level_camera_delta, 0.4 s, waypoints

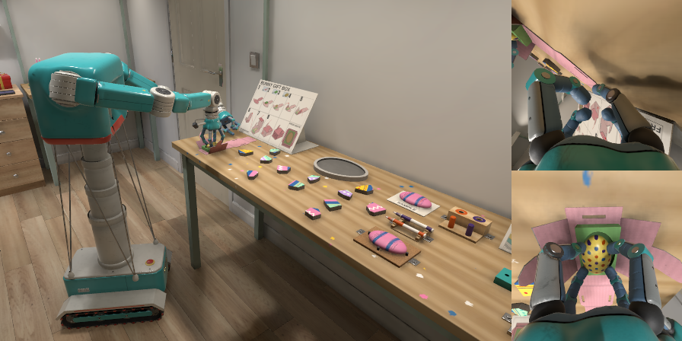R -196 583 1546, 1 100 1, 11 -2 99, 43, tips 0 -29 122, 28 0 122, 0 27 122, -28 0 122. L -113 593 1723, 47 62 -62, -37 78 50, 6, tips 0 0 123, 19 0 91, 0 -20 91, -19 0 90. Base. Camera 615, 1 42 91, 100 -1 0

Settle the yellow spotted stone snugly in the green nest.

R500499500500500500483t500504499i496500499m500495499r505500499 L500500500500501500500t500498499i500500500m500500500r500500501 B500500500
